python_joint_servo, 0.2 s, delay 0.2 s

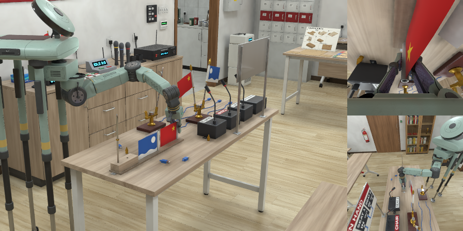R joints -39 106 98 95 92 94 53, 785 14 840, 11 36 -93, -96 29 0, 12. Torso joints 602. Base. Camera 959 -2166 1625, -8 95 -31, 100 9 1
arm.servo_j([-0.684, 1.852, 1.710, 1.657, 1.608, 1.642, 0.924])
arm.gripper.move(0.012)
torso.move(0.602)
base.move(0.000, 0.000, 0.000)

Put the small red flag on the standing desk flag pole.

arm.servo_j([-0.688, 1.875, 1.688, 1.650, 1.585, 1.661, 0.938])
arm.gripper.move(0.006)
